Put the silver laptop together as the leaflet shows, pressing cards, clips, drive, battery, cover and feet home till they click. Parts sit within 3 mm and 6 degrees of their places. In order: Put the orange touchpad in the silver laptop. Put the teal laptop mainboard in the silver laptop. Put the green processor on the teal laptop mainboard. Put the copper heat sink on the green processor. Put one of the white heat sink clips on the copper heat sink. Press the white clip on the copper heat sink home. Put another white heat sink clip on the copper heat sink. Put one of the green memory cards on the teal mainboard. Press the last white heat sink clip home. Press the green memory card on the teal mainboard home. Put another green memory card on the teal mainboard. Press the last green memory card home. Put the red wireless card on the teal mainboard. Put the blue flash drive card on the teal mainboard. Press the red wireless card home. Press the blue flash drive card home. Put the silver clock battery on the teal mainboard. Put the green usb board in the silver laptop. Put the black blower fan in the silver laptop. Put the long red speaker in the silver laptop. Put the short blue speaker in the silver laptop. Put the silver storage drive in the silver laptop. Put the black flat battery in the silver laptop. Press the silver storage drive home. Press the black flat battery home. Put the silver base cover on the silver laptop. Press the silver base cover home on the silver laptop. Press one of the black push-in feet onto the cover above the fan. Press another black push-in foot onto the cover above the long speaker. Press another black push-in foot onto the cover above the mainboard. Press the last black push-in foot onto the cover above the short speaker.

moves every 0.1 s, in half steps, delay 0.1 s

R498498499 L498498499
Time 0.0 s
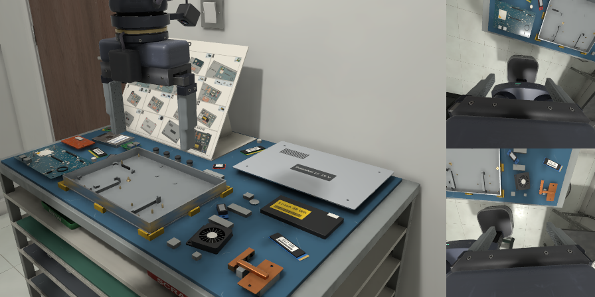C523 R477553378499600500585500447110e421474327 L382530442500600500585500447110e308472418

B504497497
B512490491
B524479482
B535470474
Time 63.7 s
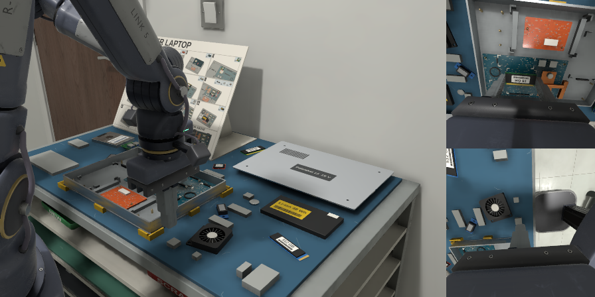C523 R478598395500600500433500426000e455473358 L473599444500600500425500567064e405505460

hold
hold
hold
R500500500 L497498501
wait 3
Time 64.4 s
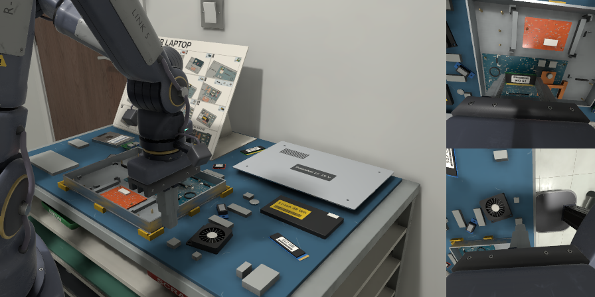C523 R478598395500600500433500426000e455473359 L473599444500600500425500566064e405505460

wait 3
L496508499499500502500
L496516501
L497522501
L498520499
L498516499
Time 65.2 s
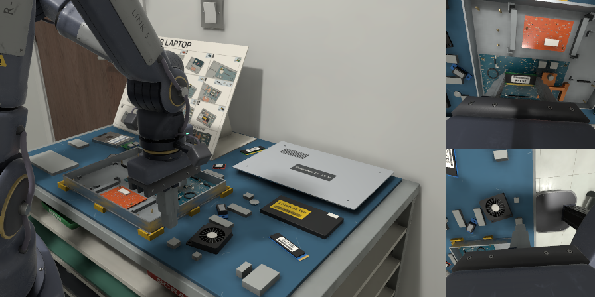C523 R478598395500600500433500426000e455473359 L472602444499600500425499566064e406507461

L498510499
hold
hold
L498500499500500500510
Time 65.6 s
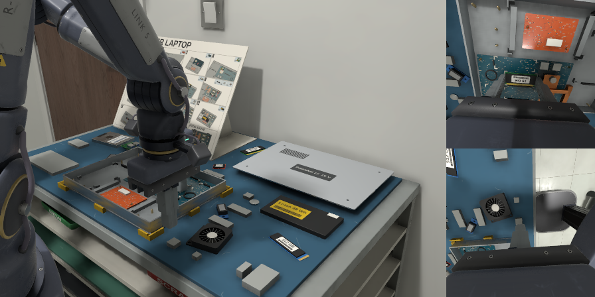C523 R478598395500600500433500426000e455473359 L473605444499600500425499566064e407508461

L498498499500500500506
hold
hold
L498494499
L498490499
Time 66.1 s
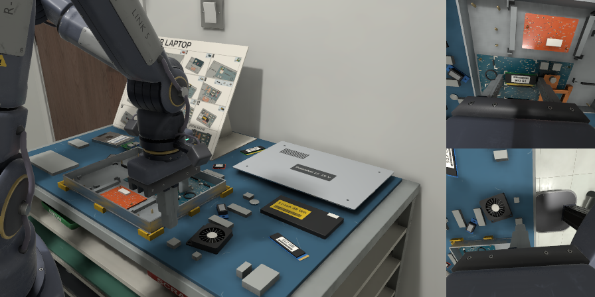C523 R478598395500600500433500426000e455473359 L473605444499600500425499566074e406508461

L499488497
L497492497501502498500
hold
hold
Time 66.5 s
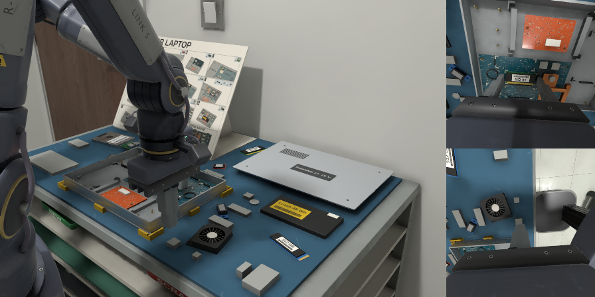C523 R478598395500600500433500426000e455473359 L472603444499600500425500567070e406507461

hold
L498498499500500500465
hold
hold
hold
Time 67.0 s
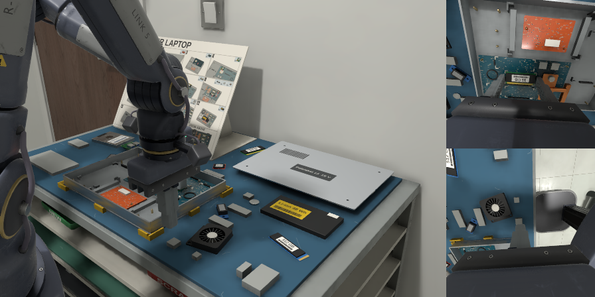C523 R478598395500600500433500426000e455473359 L472603444499600500426500567061e406507461

hold
hold
L498502499
L498508499
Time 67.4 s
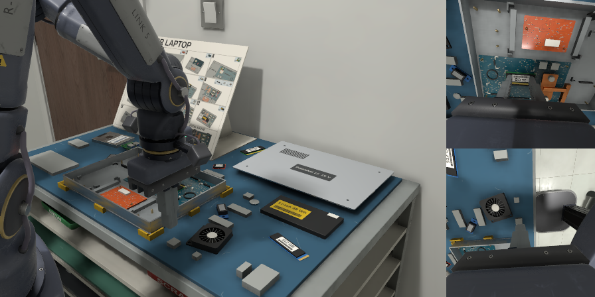C523 R478598395500600500433500426000e455473359 L472603444500600500426500567035e406507461

L498510499
hold
hold
L498510499
L498518499
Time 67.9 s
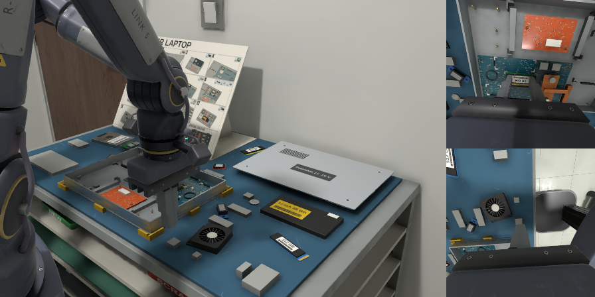C523 R478598395500600500433500426000e455473359 L472604444500600500426500567036e406507461

L498524499
L498526499
L498528499
L498526499
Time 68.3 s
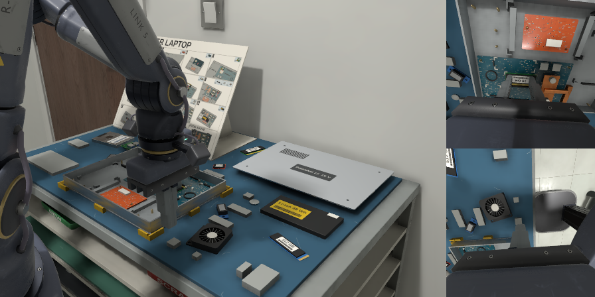C523 R478598395500600500433500426000e455473359 L472604444500600500426500567035e406508461

L498514499
L498504499
L498502499
hold
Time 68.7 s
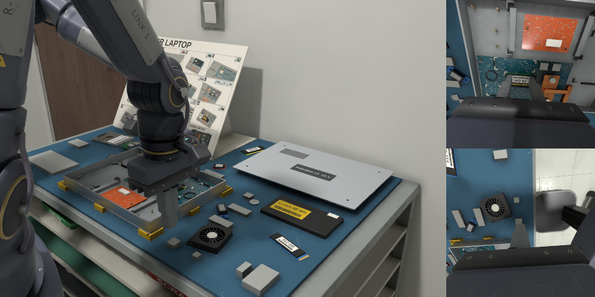C523 R478598395500600500433500426000e455473359 L472604444499600500426500567035e406508461

L498502499
R496498499
L498500499
L498488499
L498472499
L498462499
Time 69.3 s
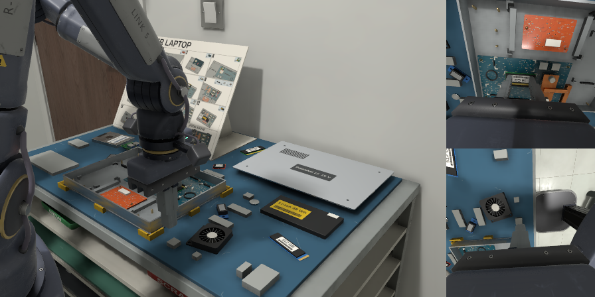C523 R478598395500600500433500426000e455473359 L472603444499600500426500567035e406507461

L498464499
L499478497
hold
L498498499
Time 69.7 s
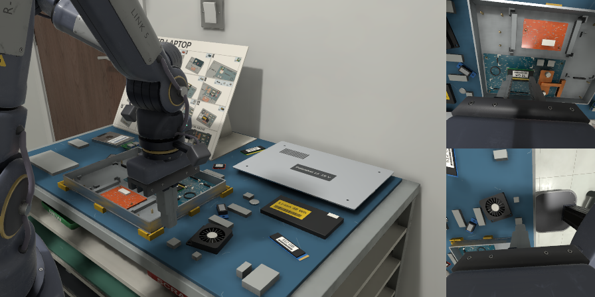C523 R478598395500600500433500426000e455473359 L472597444500600500426500567035e404504460

hold
B500499501
B498494509
B495485525
B492474543
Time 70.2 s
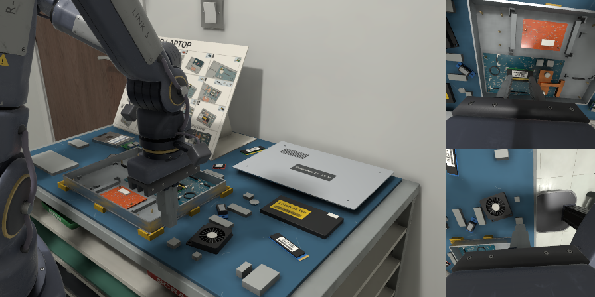C523 R478598395500600500434500425000e455473359 L472597445500600500425500566035e404504460

B491465558
B490459567
B489458569
B489459567
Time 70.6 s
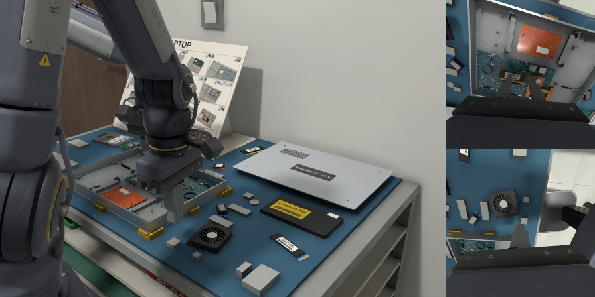C523 R480598397500600500446500416000e463473358 L467597445500600500416500554035e397504450

B491465557
B493473544
B495484528
hold
